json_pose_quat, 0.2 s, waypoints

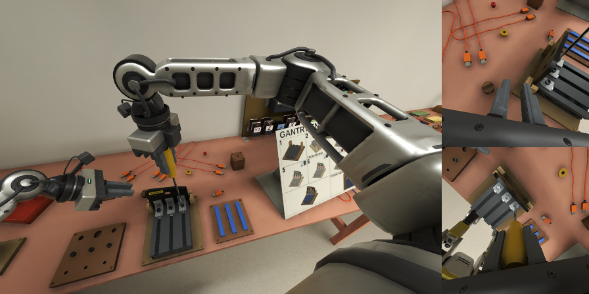R 410 -18 263, 0 0 -100, 79 -62 0, 25. L 488 126 131, 15 -70 -70, -98 -20 -1, 18. Base. Camera 117 -35 540, 70 -31 -64, -41 -91 0
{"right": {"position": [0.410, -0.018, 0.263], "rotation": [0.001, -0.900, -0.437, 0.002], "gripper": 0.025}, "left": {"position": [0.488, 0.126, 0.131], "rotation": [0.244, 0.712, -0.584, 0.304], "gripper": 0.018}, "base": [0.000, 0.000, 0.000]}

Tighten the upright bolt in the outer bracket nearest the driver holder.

{"right": {"position": [0.410, -0.018, 0.261], "rotation": [0.001, -0.921, -0.389, 0.001], "gripper": 0.015}, "base": [0.000, 0.000, 0.001]}
